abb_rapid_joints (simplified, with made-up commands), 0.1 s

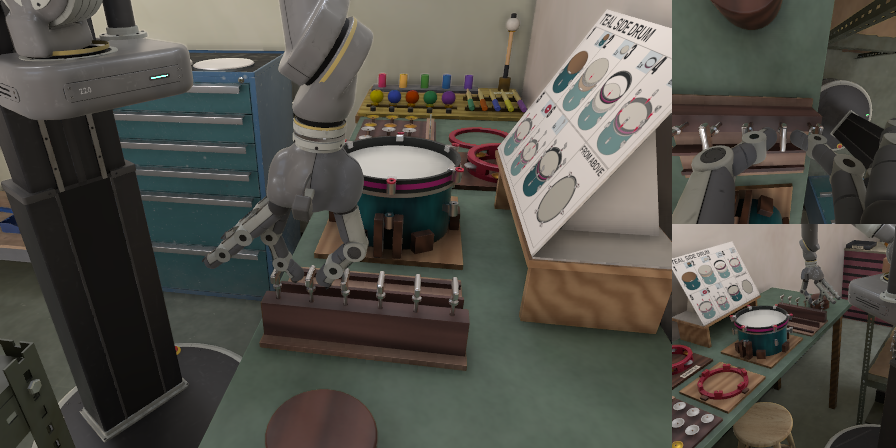R joints -39 53 -42 106 31 53 106, 560 39 110, -9 -5 -99, -85 -52 10, 16, tips 0 -21 176, 30 123 159, 0 18 178, -30 122 160. Torso joints 891. Base. Camera 954 -342 468, -59 65 -47, 75 66 -2
MoveAbsJ [-39.0,53.0,-42.4,106.3,31.0,53.2,106.4], v10, fine, tool0;
g_MoveTo 16.0;
Set_thumb [0.0,-21.3,175.6];
Set_index [30.3,122.9,158.7];
Set_middle [0.0,18.0,177.6];
Set_ring [-30.3,121.9,159.5];
Set_torso [891.3];
Set_base [0.0,0.0,0.0];

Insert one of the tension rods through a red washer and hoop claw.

MoveAbsJ [-39.0,52.9,-42.4,106.3,31.0,53.2,106.4], v10, fine, tool0;
g_MoveTo 9.4;
Set_thumb [0.0,-17.3,175.6];
Set_index [30.3,125.0,157.2];
Set_middle [0.0,14.6,177.6];
Set_ring [-30.3,124.9,156.5];
Set_base [-0.1,0.0,0.0];
